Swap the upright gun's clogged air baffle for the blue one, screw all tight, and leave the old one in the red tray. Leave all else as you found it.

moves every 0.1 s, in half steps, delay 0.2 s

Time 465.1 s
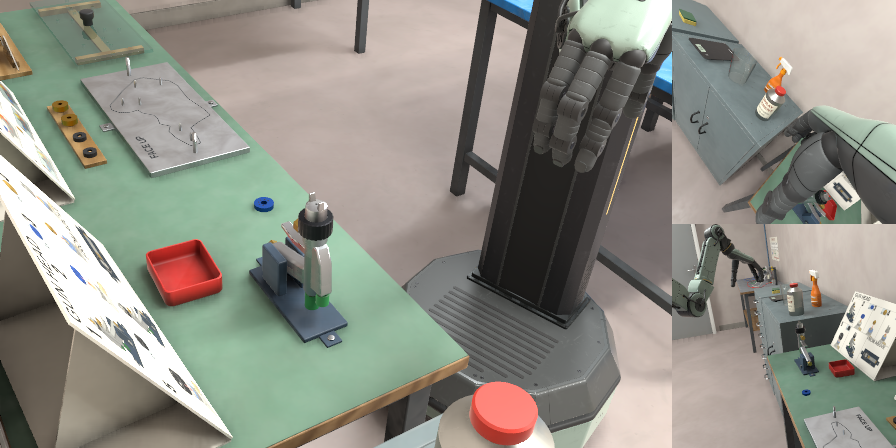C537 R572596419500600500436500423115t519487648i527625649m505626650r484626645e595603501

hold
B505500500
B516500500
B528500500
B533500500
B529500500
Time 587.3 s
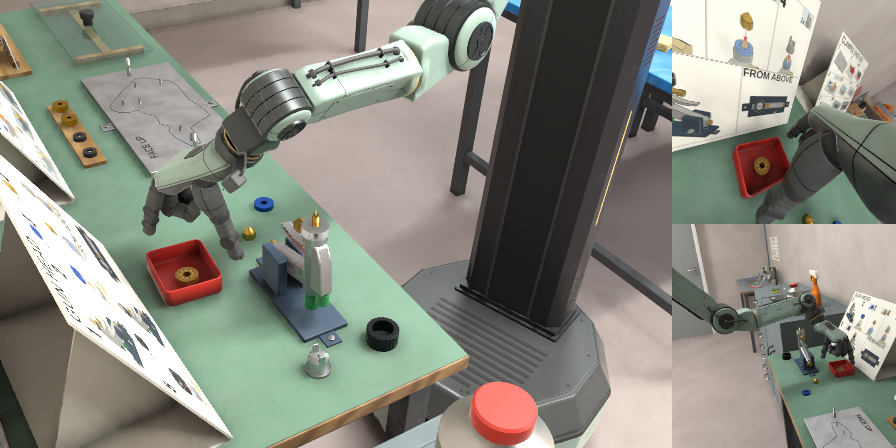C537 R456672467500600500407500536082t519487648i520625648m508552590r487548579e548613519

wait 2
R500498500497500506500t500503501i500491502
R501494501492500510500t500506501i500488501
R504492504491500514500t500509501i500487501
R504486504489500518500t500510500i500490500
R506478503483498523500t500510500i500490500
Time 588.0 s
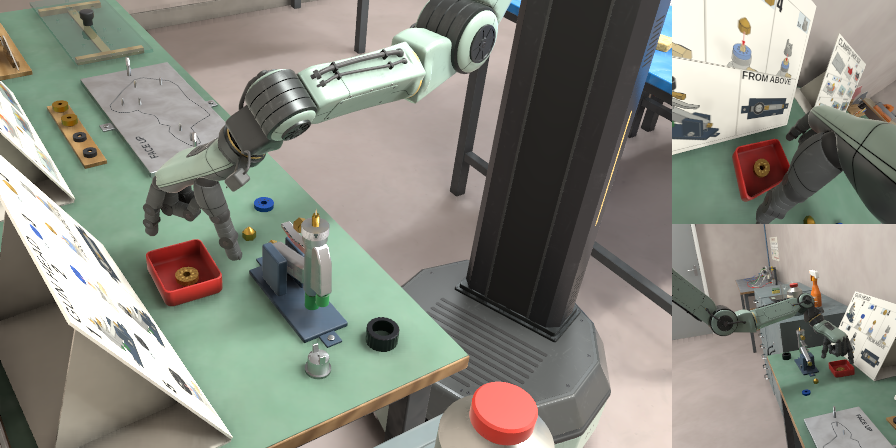C537 R456672467497600497407498536075t520490648i520616650m508552590r487548579e550615521

R507468505482498528500t500510500i500490496
R511452512482500530500t500510500i500490490
R513438518480500532500t500509496i501491485
R520432533482500530500t500510490i502491486
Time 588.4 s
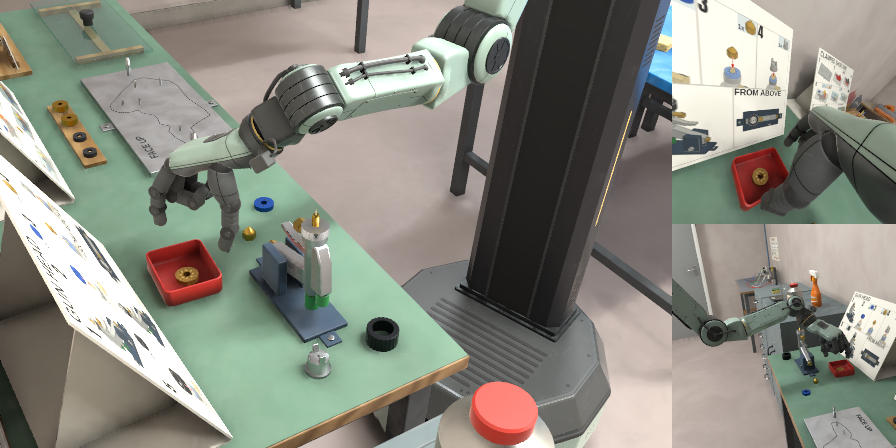C537 R456667467480597486408486536054t520503649i520601649m508552590r487548579e559623528

R527432551485500528500t501510484i501496492
R537450570489500524500t502509484i501496496
R543474583494500517500t501505490
R547494590498500510500t501504496
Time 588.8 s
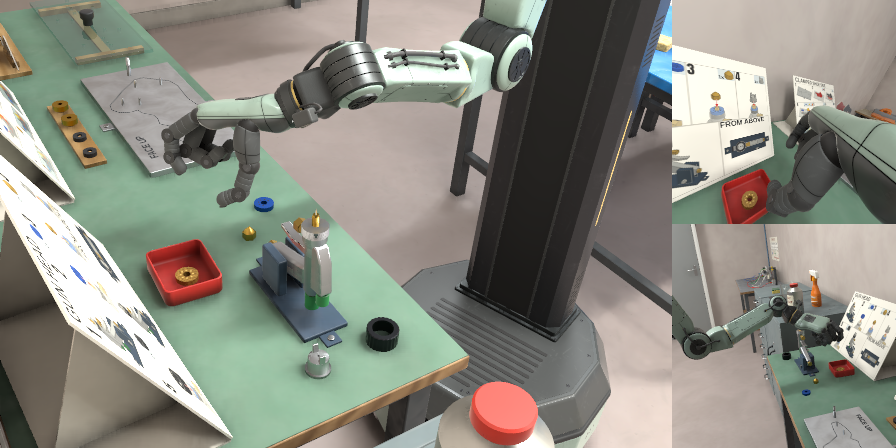C537 R460651474459587474413470539034t520518639i522589632m508552590r487548579e571631540

R547510593501500504500t499501502i500498500m500500499
R544528590507500496500t500499500i500501500m500501500
R539542584512500489500t500499500i500501500
R531558569515502481500t500501499i500498499m500500499
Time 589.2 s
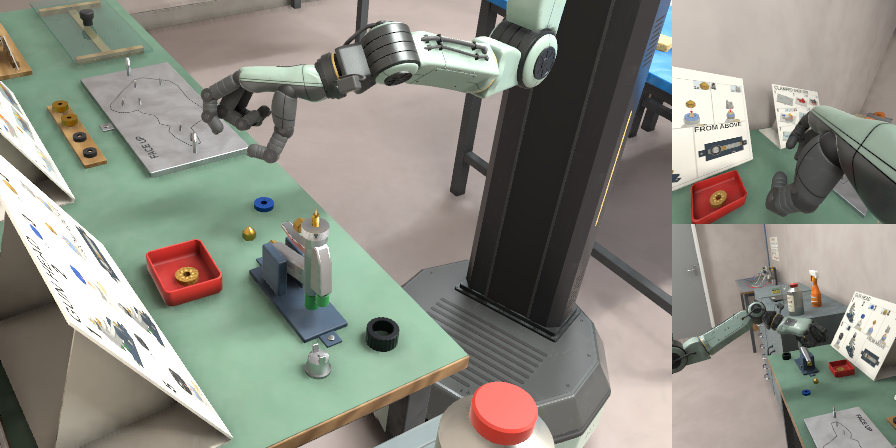C537 R470649493451583472415464539027t522524630i522587630m508552590r487548579e586636557

R523574555517502474500t500504500i500495499m500500496r500500497
R514574536518500470500t501505500i501494499r500500496
R505564517518500470500t501501499i500503501m500500502r500500501
R498550507518500470500
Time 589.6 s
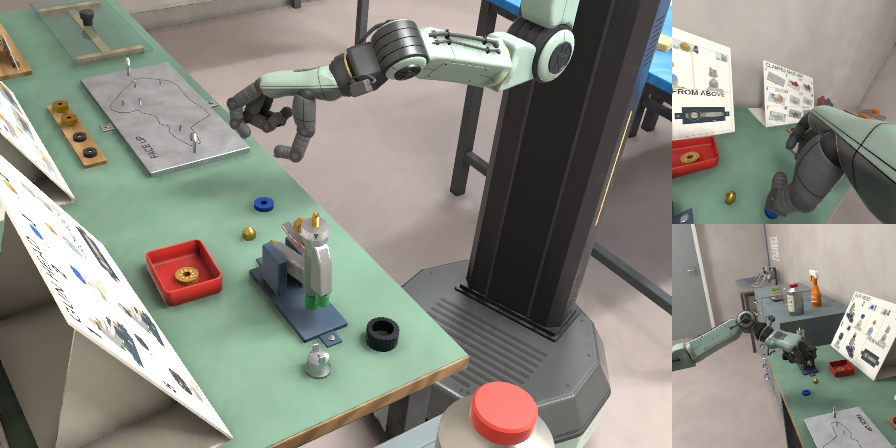C537 R478661509463591481411472536025t521524629i523585629m508553588r487548579e594637564

R496538501517500468500i499504501
R496522498515500472500
R497512497512498478500
R499506499509498483500
